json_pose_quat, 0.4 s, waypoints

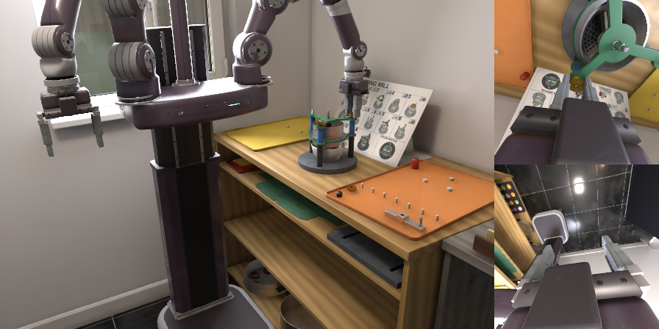R 273 -389 300, 0 0 -100, 0 -100 0, 94. L 125 558 192, 1 1 -100, -99 -11 -1, 27. Base. Camera 1229 -448 572, -83 42 -36, 47 88 -5
{"right": {"position": [0.273, -0.389, 0.300], "rotation": [0.000, -1.000, 0.000, 0.001], "gripper": 0.094}, "left": {"position": [0.125, 0.558, 0.192], "rotation": [0.004, -0.746, 0.666, -0.001], "gripper": 0.027}, "base": [0.000, 0.000, 0.000]}

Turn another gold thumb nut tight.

{"right": {"rotation": [0.001, -1.000, 0.000, 0.001]}, "left": {"rotation": [0.006, -0.731, 0.682, 0.000], "gripper": 0.038}}
